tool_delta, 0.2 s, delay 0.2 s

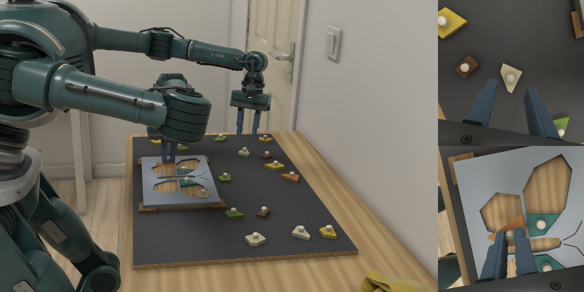R -113 499 1149, -6 97 22, 97 1 22, 11. L 101 494 1346, -8 98 -19, -94 -1 35, 35. Base. Camera 571, 1 37 93, 100 -4 0

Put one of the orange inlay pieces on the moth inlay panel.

R500500503500500500489 L500500502 B500500500
